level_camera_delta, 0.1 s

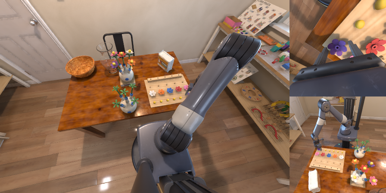R 396 710 429, 0 100 0, -95 0 32, 69. Base. Head -8 60. Camera 745, 0 86 50, 100 0 0

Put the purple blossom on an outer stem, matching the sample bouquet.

R500501499501500500476
